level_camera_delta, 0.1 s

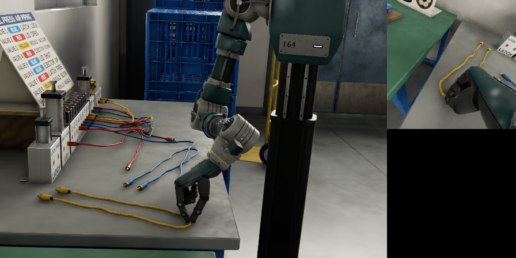R 17 479 920, 0 96 -27, -100 0 1, 0, tips 17 42 123, 17 53 124, 6 45 63, -10 43 56, -22 42 51. Base. Camera 492, 1 28 96, 100 -5 0

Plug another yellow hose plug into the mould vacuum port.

R502495501500500500500t498489501i498510501m500497507r500498505l501498506 B500500500
